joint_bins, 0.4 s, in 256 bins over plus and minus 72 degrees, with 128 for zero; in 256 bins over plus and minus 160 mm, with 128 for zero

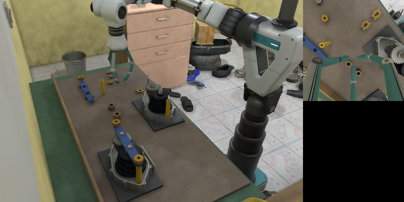R joints 123 63 -118 93 -77 89 103, 524 -348 993, -1 0 -100, -22 98 0, 28, tips 0 -20 199, 18 10 199, -18 10 199. Torso joints 314. Base. Camera 912 560 1563, -42 -70 -57, -86 51 1

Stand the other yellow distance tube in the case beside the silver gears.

126 128 123 107 128 125 126 40 128 128 128 128 128 128 128 128 128 127 128 128 128
